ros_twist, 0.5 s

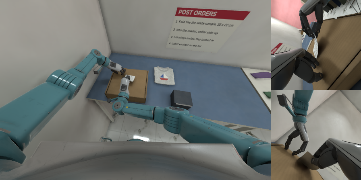R 529 65 129, 82 -12 -57, 55 -14 82, 0, tips 14 41 124, 17 51 125, 4 51 125. L 632 134 96, 36 -10 -93, 14 99 -5, 26, tips 14 -26 124, 21 -67 125, 4 -67 125. Base. Camera 116 1 620, 56 1 -83, 1 -100 0

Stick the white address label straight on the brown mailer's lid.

right_twist: {linear: {x: 0.010, y: -0.002, z: 0.016}, angular: {x: 0.00, y: -0.05, z: -0.07}}
right_gripper: {position: 0.000}
right_thumb: {thumb_x: 0.000, thumb_y: 0.000, thumb_z: 0.000}
right_index: {index_x: 0.000, index_y: 0.000, index_z: 0.000}
right_middle: {middle_x: 0.000, middle_y: 0.000, middle_z: 0.000}
left_twist: {linear: {x: 0.000, y: 0.000, z: 0.000}, angular: {x: 0.00, y: 0.00, z: 0.00}}
left_gripper: {position: 0.028}
left_thumb: {thumb_x: 0.003, thumb_y: 0.001, thumb_z: 0.001}
left_index: {index_x: -0.001, index_y: -0.002, index_z: 0.000}
left_middle: {middle_x: 0.000, middle_y: 0.000, middle_z: 0.000}
cmd_vel: {linear: {x: 0.000, y: 0.000}, angular: {z: 0.000}}
